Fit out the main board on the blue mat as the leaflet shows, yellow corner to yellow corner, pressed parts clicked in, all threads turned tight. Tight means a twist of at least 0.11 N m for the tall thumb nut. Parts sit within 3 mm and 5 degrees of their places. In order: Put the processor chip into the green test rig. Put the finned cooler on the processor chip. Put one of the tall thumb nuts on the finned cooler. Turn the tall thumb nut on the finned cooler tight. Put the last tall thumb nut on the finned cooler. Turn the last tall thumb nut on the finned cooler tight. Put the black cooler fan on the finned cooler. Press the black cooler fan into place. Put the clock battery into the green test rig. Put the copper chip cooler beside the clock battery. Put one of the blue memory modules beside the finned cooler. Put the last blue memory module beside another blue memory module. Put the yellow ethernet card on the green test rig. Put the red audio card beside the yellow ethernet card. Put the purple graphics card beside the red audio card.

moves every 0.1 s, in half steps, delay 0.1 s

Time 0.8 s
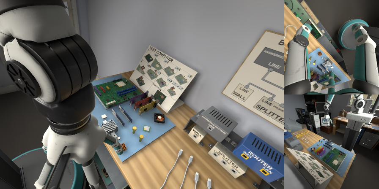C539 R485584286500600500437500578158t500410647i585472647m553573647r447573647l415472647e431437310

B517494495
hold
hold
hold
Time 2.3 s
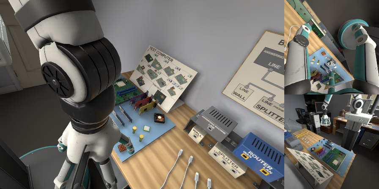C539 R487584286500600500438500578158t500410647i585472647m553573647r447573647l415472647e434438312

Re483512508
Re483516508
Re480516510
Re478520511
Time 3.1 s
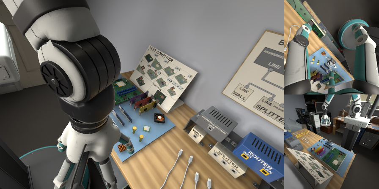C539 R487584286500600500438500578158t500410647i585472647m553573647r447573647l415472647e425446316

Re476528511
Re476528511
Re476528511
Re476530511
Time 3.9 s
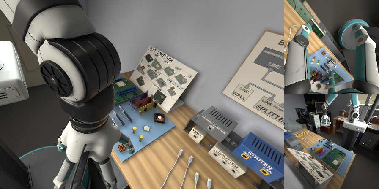C539 R487583286500600500438500578158t500410647i585472647m553573647r447573647l415472647e415459321

Re480534510
R500500500e480534510
Re483532508
Re487526507
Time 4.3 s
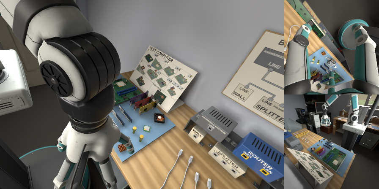C539 R487584286500600500438500578158t500410647i585472647m553573647r447573647l415472647e410466323

Re491518504
Re493514504
hold
Re496508501
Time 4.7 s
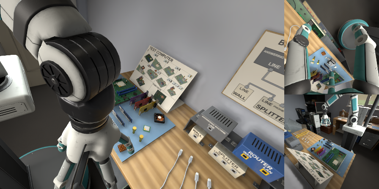C539 R487584286500600500438500578158t500410647i585472647m553573647r447573647l415472647e408469324

hold
hold
hold
hold
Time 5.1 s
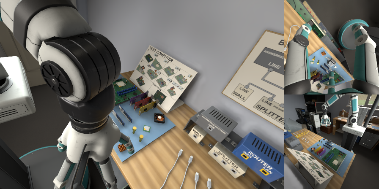C539 R487584286500600500438500578158t500410647i585472647m553573647r447573647l415472647e408470324

R504494507500504500500t500503500i497501500m498498500r502498500l503501500
R508488517500510500500t500506500i494502500m496495500r504495500l506502500
R516490527500518500500t500509500i491503500m495493500r505493500l509503500
R522500536500524500500t500510500i491503500m494492500r506492500l509503500
R525510540500526500500t500509500i490503500m494491500r506491500l510503500
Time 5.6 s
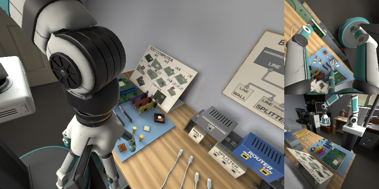C539 R490582290500600500445500584148t500418647i578475647m548567647r452567647l422475647e409470326

R524514538500526500500t500507500i490503500m494491500r506491500l510503500
R522516538500526500500t500506500i490503500m494491500r506491500l510503500
R522516538500526500500t500505500i490504500m494491500r506491500l510504500
R522518538502526500500t500506500i490504500m494491500r506491500l510504500
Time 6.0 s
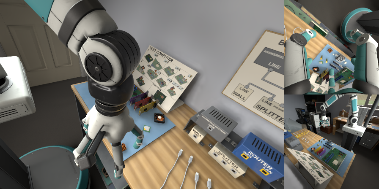C539 R496586300499600500465500594122t500428647i565479647m540555647r460555647l435479647e413471327

R524520536502526498500t500507500i490504500m493491500r507491500l510504500
R522520536500526498500t500508500i489503500m493491500r507491500l511503500
R522520536500524500500t500509500i489503500m493491500r507491500l511503500
R522520536500524500500t500509500i489503500m493491500r507491500l511503500
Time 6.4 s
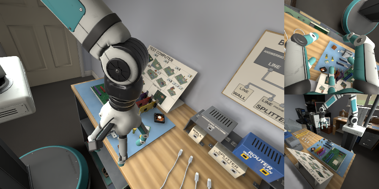C539 R500590307500600500481500598102t500436647i554483647m533546647r467546647l446483647e418472328

R522522536500524500500t500509500i489504500m493490500r507490500l511504500
R522522536500524500500t500508500i489504500m493490500r507490500l511504500
R522522536502524498500t500509500i488504500m493490500r507490500l512504500
R522522534502524498500t500510500i488504500m493490500r507490500l512504500
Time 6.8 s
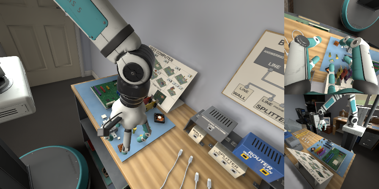C539 R506595315500600500501500600074t500448647i540487647m524533647r476533647l460487647e423475329

R520522535500524500500t500511500i488504500m493490500r507490500l512504500
R522524534500524500500t500511499i494502499m496495499r504495499l506502499
R522524534500524500500t500512499i494502499m497496499r503496499l506502499
R522524534502524500500t500512500
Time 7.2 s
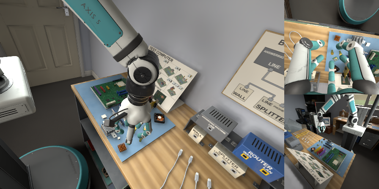C539 R510600322499600500517500598053t500459647i530490647m519525647r481525647l470490647e429477331

R520524535502524498500t500502500i496501499m497496499r503496499l504501499
R520524535500524498500t500510496i482506492m488484492r512484492l518506492
R520524535500524500500t500502500i500500501m500499500r500499500l500500501
R522526534500524500500t500503501i503499502l497499502
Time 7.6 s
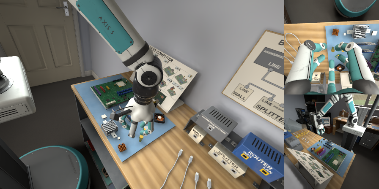C539 R515606330500600500537500593029t500471644i519494643m511516643r489516643l481494643e435481333

R519526533500524500500i507497503m505507503r495507503l493498503
R519526533500524498500t500501501i504498501m503504502r497504502l496498501
R519526533502522498500m501502501r499502501
R519526533502522500500
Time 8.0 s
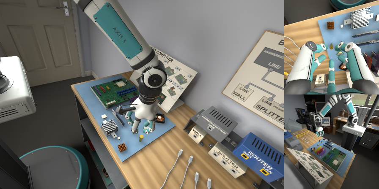C539 R519611337500600499551501586041t500470647i526491646m517522646r483522646l474491646e441485336

R519528533500522500500
R521528532500522498500
R519528533500522498500
R519528531502522500500
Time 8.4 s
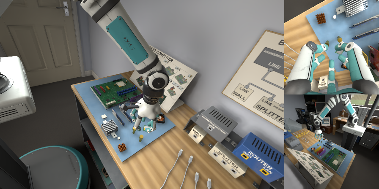C539 R525618345500600500566500575041t500471647i527491646m517523646r483523646l473491646e447490339

R519528531502522500500
R517530531500522500500
R516532529500522500500
R516534527500520500500
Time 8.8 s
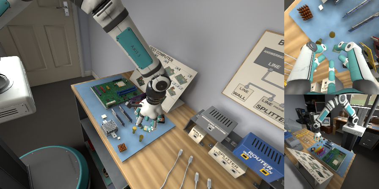C539 R528624351499600500576501565041t500471647i527491646m517523646r483523646l473491646e452496343

R516534525500518498500
R512532520500512498500
R507528513502508498500
R501516506
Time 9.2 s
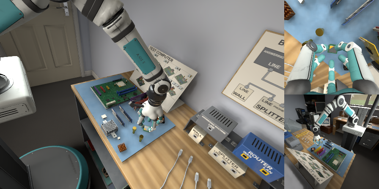C539 R532633356500600500583500555041t500471647i527491646m517523646r483523646l473491646e457502345

R498504500
R498498498500500500500
hold
hold
hold
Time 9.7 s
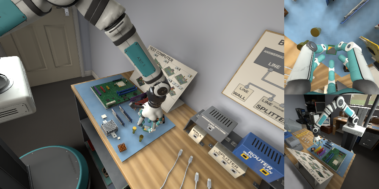C539 R532633356500600500584500555041t500471647i527491646m517523646r483523646l473491646e457502345

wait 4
R496496499
hold
hold
R500498500
hold
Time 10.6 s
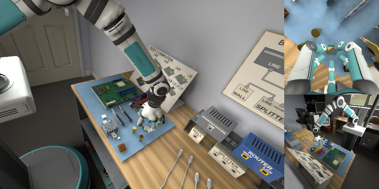C539 R532633356500600500584500555041t500471647i527491646m517523646r483523646l473491646e457502345

R498504498
R498508498
R498510498
R500510498
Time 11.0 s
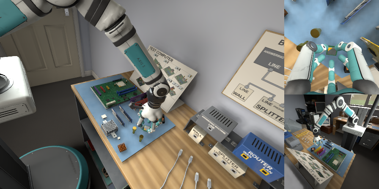C539 R532635356500600500584500555041t500471647i527491646m517523646r483523646l473491646e457503345

R498510498
R498510500
R498508500
R498508500
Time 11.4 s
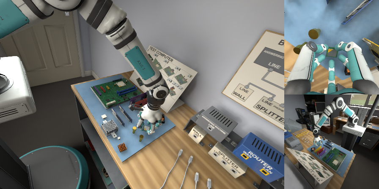C539 R532637356500600500584500555041t500471647i527491646m517523646r483523646l473491646e458504345

R498510498
R498510498
R498510498
R498498500
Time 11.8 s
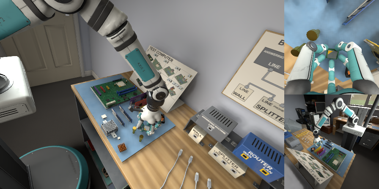C539 R531639356500600500584500555041t500471647i527491646m517523646r483523646l473491646e459505345

hold
R500498500
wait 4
Rt500502499i499501500m499499500r501499500l501501500
Rt500506500i496502500m497496500r503496500l504502500
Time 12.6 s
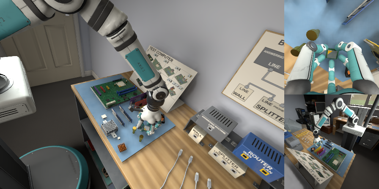C539 R532639356500600500584500555042t500471647i527491646m517523646r483523646l473491646e459505345

hold
Ri496501500m497496500r503496500l504501500
Rt500505500i496501500m497496500r503496500l504501500
Rt500506500i496501500m497496500r503496500l504501500
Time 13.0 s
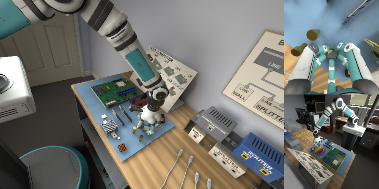C539 R532639356500600500584500555031t500477647i523493646m514519647r486519647l477493646e459505345

Ri496501500m499498500r501498500l504502500
Rt500500499i495502500m500500499r500500499l502501500
Rt500505497i496501498m497495497r503495497l504501498
Rt500508496i492503496m494491495r507491495l508503496
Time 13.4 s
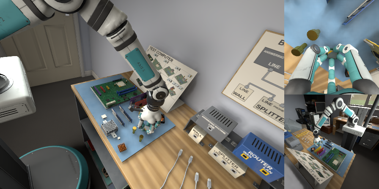C539 R532639356500600500584500555029t500479647i520493647m514519647r486519647l479493647e459505345

Rt500510496i490504494m492489494r508488494l511504494
hold
Rr508489494
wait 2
R498494498
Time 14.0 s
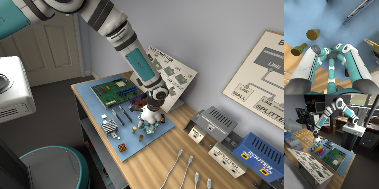C539 R532639356500600500584500555026t500483645i520492647m514518647r486519647l480492647e459505345

R498488498
R498484498
R498484500
hold
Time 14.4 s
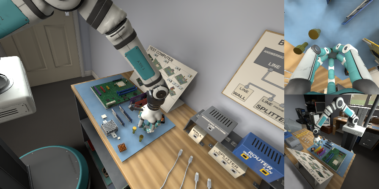C539 R532636356500600500584500555026t500483646i520492647m513518647r485518647l483493645e458504345

hold
hold
R498480500500498500500
R497458503
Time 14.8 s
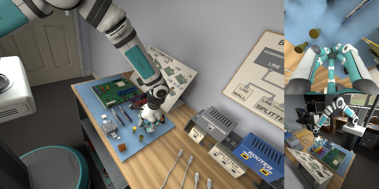C539 R532633356500600500583500556026t500483646i520492647m513518647r485518647l483493645e457503345

R489434517500494500500
R479422535500490500500
R467422564498482500500
R455434587498474502500
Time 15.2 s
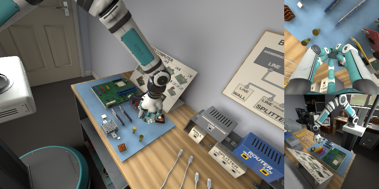C539 R528620363500600500579500562026t500483646i520492647m513518647r485518647l483493645e449494348

R445454606498468502500
R441470615498466502500
R437486620498466502500
R438496622498464500500
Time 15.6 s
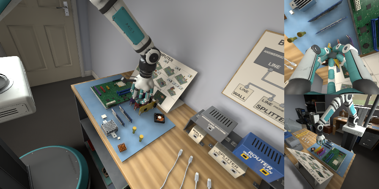C539 R515613387499600498562502579026t500483646i520492647m513518647r485518647l483493645e441489358

R437506620498464500500
R437514620500464502500
R439522617500466502500
R439526617500466500500
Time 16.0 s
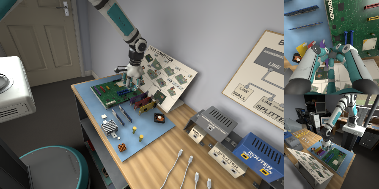C539 R502616413500600496539504592026t500483646i520492647m513518647r485518647l483493645e436490370

R441534615500466500500
R442540611498466500500
R451544596500470500500
R459544578500478500500
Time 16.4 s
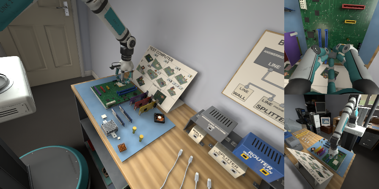C539 R490625437501600494515506599026t500483646i520492647m513518647r485518647l483493645e434498384

R475538548502486502500
R487530523502492502500
R495516505
hold
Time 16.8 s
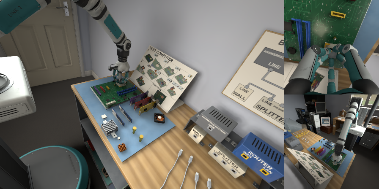C539 R486632444500600494508506600026t500483646i520492647m513518647r485518647l483493645e434503389

hold
hold
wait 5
R501498496
hold
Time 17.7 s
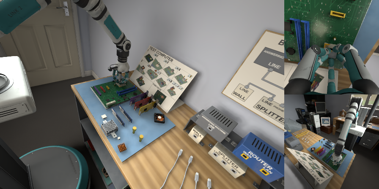C539 R486632444500600495508505600026t500483646i520492647m513518647r485518647l483493645e434503389

R501498496
hold
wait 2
R502498498500500498500
R502502498
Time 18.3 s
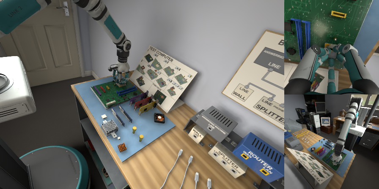C539 R487632444501600495508505600026t500483646i520492647m513518647r485518647l483493645e434503389

R500506498500500498500
R500508498
R500506498
R500506498
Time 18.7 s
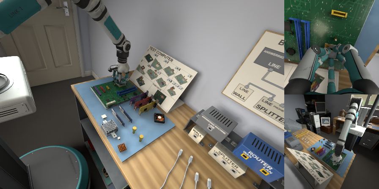C539 R487633444502600494509506599026t500483646i520492647m513518647r485518647l483493645e434504389

hold
hold
R502500498
hold
Rt500505497l507504496
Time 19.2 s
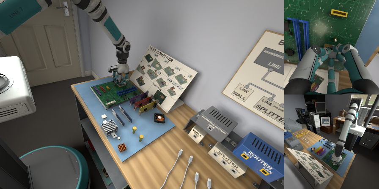C539 R487634444502600494509505599025t500483646i520491647m513518647r486518647l483493645e435504390

Rt500502498i494504496m495493496r507493495l503503497
Rt500496500i500502499m499499499r502499498l497501500
Rt500492501i505501500m501503500r499503499l493500501
Rt500491501i505501500m502504500r499504500l492499502
Ri505501500m502505500r499504500
Ri502500500m502503500l497499501
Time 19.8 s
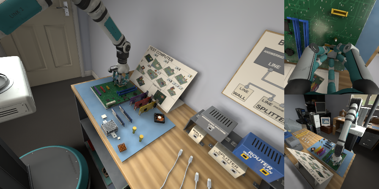C539 R487634444502600494508505599033t500476646i524492646m514520646r485520646l478493646e435504390

Rt500498501r500501500
Rl497499501
Rt500499501m500499500
Rl496499501
hold
Rl496498502
R500498498t500497500i502499500m501502500r498501500l494498501
R499486496t500493500i505498500m503505500r496504500l490497501
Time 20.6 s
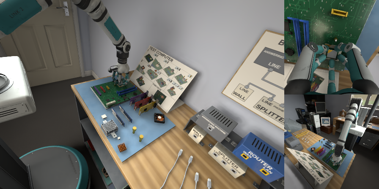C539 R487634444502600494508506599037t500473647i525492646m516521646r485522646l475492646e435504390

R501472494t500491500i509497500m505508500r495507500l486495501
R500458480502504500500t500490500i511497500m506509500r494509500
R499450457500510500500t500490500i512496500m507510500r493510500l492497500
R499450427500518502500t500490499i512496500m507510500r493510500l493498499
